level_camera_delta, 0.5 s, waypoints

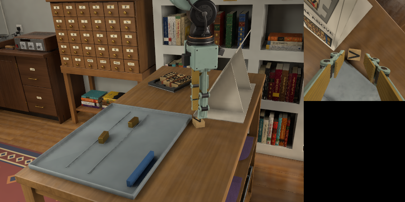R 145 462 953, -1 100 1, 18 1 -98, 58. Camera 533, -2 41 91, 100 6 0

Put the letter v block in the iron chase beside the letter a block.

R500502500499500499500
